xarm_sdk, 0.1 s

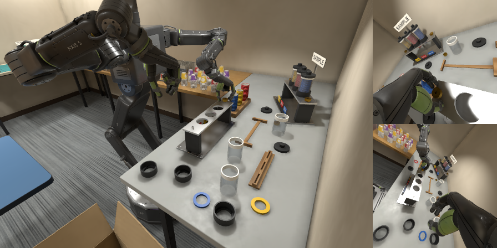R 402 -371 363, 0 0 -100, 46 89 0, 18, tips 15 30 124, 24 63 125, 6 63 125, -10 40 66, -21 39 60. L 458 96 151, 0 0 -100, -81 -59 0, 40, tips 15 -19 125, 24 -74 125, 7 -74 125, -10 -41 66, -22 -39 60. Base. Camera 700 -810 573, -40 75 -53, 90 44 -6
right.set_servo_cartesian([402.3, -371.0, 363.5, -179.7, -0.1, 152.6])
right.set_gripper_position(157)
right.move_thumb(14.9, 30.4, 124.3)
right.move_index(24.0, 63.1, 124.9)
right.move_middle(6.2, 63.2, 125.1)
right.move_ring(-9.7, 39.9, 66.0)
right.move_little(-20.9, 39.4, 59.8)
left.set_servo_cartesian([457.6, 95.6, 150.6, -180.0, -0.1, -54.1])
left.set_gripper_position(354)
left.move_thumb(15.3, -19.3, 124.6)
left.move_index(24.1, -74.2, 125.4)
left.move_middle(6.6, -74.4, 125.4)
left.move_ring(-9.8, -40.5, 65.9)
left.move_little(-21.5, -38.7, 59.9)
base.move(0.0, 0.0, 0.0)

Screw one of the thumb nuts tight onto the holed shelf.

right.set_servo_cartesian([402.4, -371.3, 363.2, -179.7, -0.2, 152.6])
right.set_gripper_position(156)
right.move_thumb(14.8, 30.4, 123.8)
right.move_index(24.0, 62.9, 124.9)
right.move_middle(6.1, 63.0, 124.6)
right.move_ring(-9.7, 39.8, 66.0)
right.move_little(-20.7, 39.4, 59.9)
left.set_servo_cartesian([457.7, 95.4, 150.5, -180.0, 0.0, -54.1])
left.set_gripper_position(267)
left.move_thumb(15.3, -25.3, 124.6)
left.move_index(24.1, -69.2, 125.4)
left.move_middle(6.6, -69.4, 125.5)
left.move_ring(-9.8, -40.6, 65.7)
left.move_little(-21.3, -38.7, 59.9)
